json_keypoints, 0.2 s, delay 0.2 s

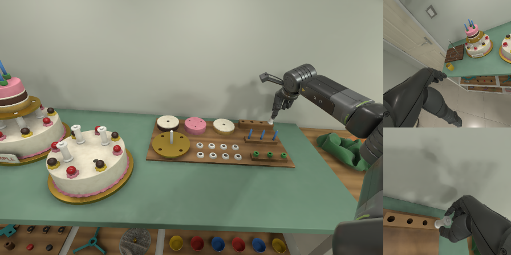R 470 -739 87, 0 0 -100, 56 -83 0, 14, tips 15 27 124, 16 67 126, 6 43 74, -10 40 66, -21 39 59. L 462 371 356, 0 0 -100, -100 0 0, 96, tips 15 12 123, 21 -106 124, 4 -106 125, -13 -107 122, -28 -104 102. Base. Head -35 30. Camera 139 -53 476, 63 -50 -59, -57 -82 8
{"right": {"points": [470.5, -739.0, 207.3, 460.9, -725.2, 87.3, 479.8, -753.0, 87.3], "thumb": [15.2, 26.6, 124.3], "index": [15.6, 67.1, 125.6], "middle": [6.3, 43.3, 74.3], "ring": [-9.6, 40.2, 65.9], "little": [-21.4, 39.2, 59.5]}, "left": {"points": [462.0, 370.5, 476.3, 403.7, 370.5, 356.4, 519.7, 370.5, 356.2], "thumb": [15.0, 12.0, 123.1], "index": [21.1, -105.7, 124.2], "middle": [4.0, -106.2, 125.3], "ring": [-12.5, -106.9, 121.5], "little": [-28.1, -104.4, 102.2]}, "base": [0.0, 0.0, 0.000], "head": [-0.608, 0.519]}

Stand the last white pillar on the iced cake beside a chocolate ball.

{"right": {"points": [470.4, -739.1, 205.8, 463.8, -729.6, 85.8, 476.8, -748.7, 85.8], "thumb": [15.3, 33.2, 124.3], "index": [15.6, 57.6, 125.7], "middle": [6.2, 43.7, 73.8], "ring": [-9.7, 40.1, 65.6], "little": [-21.2, 39.3, 59.5]}, "left": {"points": [461.8, 370.7, 476.4, 403.6, 370.7, 356.5, 519.6, 370.7, 356.3]}, "base": [-0.2, -0.1, 0.000]}
